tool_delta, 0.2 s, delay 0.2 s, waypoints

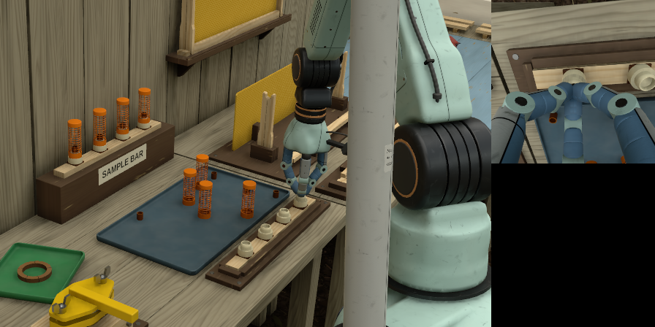R 162 714 1440, 0 100 1, -90 0 -44, 0, tips 0 -7 147, 5 3 147, -6 4 146. Base. Camera 776, 3 42 91, 100 -7 0

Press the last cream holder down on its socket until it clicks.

R501498492500501501500t500508497i491495495m508496496 B500500500
